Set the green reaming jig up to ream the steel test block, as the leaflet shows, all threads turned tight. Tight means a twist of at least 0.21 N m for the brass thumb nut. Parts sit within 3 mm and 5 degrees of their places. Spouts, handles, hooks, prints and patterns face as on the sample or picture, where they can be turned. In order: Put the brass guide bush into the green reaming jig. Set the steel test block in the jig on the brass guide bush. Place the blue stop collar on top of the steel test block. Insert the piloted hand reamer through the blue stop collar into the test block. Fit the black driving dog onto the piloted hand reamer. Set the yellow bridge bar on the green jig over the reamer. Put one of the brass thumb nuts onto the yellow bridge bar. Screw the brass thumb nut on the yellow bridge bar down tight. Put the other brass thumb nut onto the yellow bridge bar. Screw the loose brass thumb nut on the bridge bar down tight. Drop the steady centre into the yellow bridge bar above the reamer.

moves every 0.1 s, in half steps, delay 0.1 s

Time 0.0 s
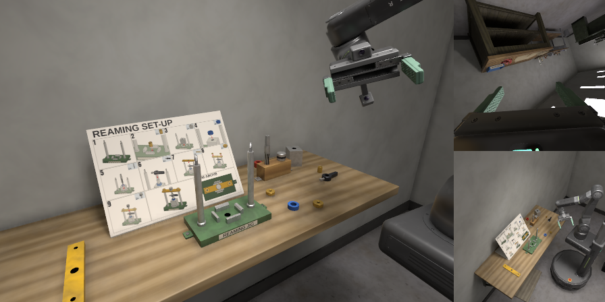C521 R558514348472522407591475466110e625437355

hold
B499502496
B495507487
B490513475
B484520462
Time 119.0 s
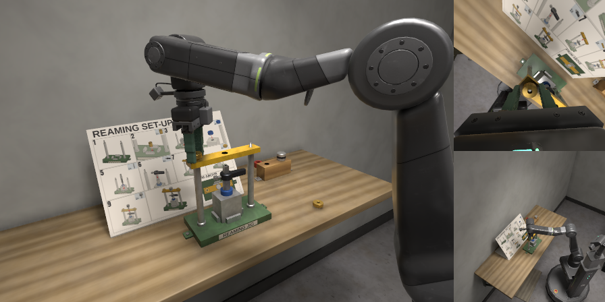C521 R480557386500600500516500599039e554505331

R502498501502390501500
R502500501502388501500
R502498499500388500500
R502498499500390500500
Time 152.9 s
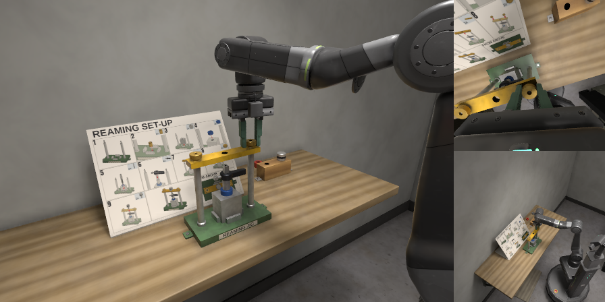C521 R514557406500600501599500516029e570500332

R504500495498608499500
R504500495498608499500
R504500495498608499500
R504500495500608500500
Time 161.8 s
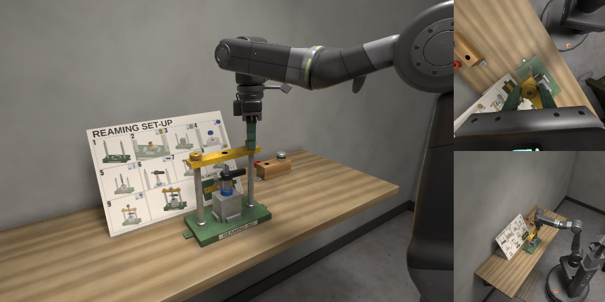C521 R515557406500600500496500400039e570501332

R501502498500438500500
R503502497500414500500
R505502497500398500500
R504502499500390500500
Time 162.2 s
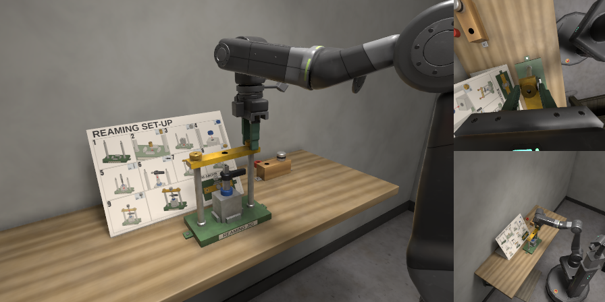C521 R515558406500600500543500410039e570500332

R500502500500390500500
R501502498500392500500
R499502502500390500500
R499502502500390500500
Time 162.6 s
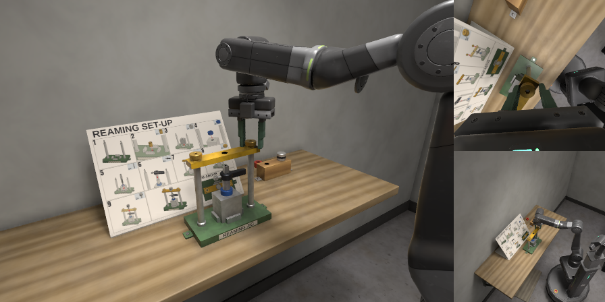C521 R515557405500600500595500469039e571500331

R501502502500392500500
R501502502500392500500
R501502502500392500500
R502502501500392500500
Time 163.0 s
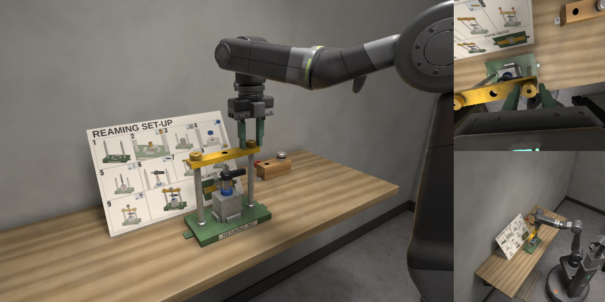C521 R515558406500600500588500548039e570501332

R502502501500392500500
R502502499500392500500
R501502498500392500500
R500502500500392500500
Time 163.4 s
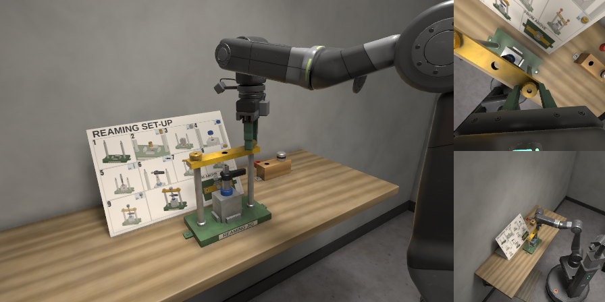C521 R515558406500600500525500597039e570501332

R500502500500392500500
R502502499500392500500
R502502499500390500500
R501502498500390500500
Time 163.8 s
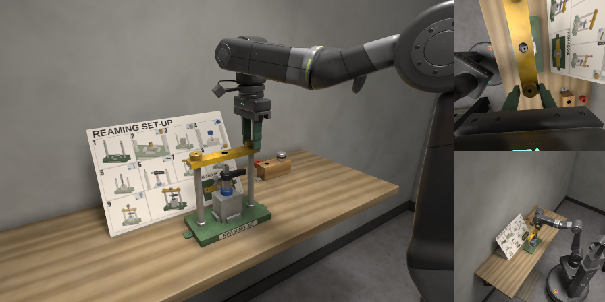C521 R515558406500600500447500585039e570501332

R499502498500392500500
R501502498500392500500
R501502498500392500500
R502502499500392500500
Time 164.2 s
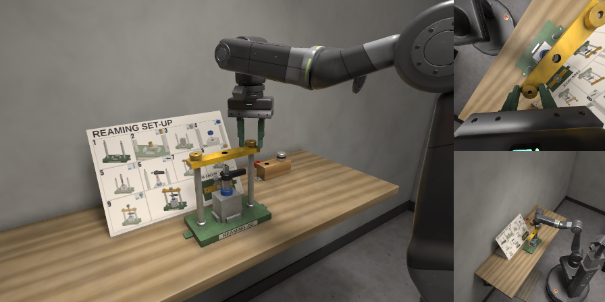C521 R515557406500600500402500520039e570501332

R502502499500394500500
R502502499500408500500
R502502499500426500461
R502502499500456500500
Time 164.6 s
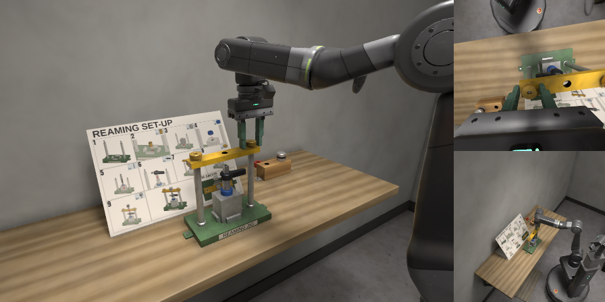C521 R515558406500600500413500450039e570501332

hold
hold
hold
hold
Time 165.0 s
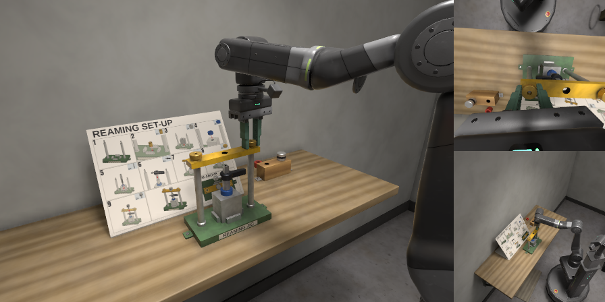C521 R515557406500600500421500439029e570500332

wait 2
R502502499500530500500
R502502499500562500500
R502502499500586500500
R502502501500602500500
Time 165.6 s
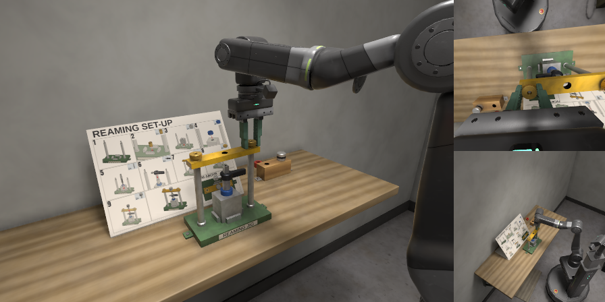C521 R515557406500600500409500457029e570500332

R504502501500610500500
R504502501500610500500
R504502499500610500500
R504502499500610500500
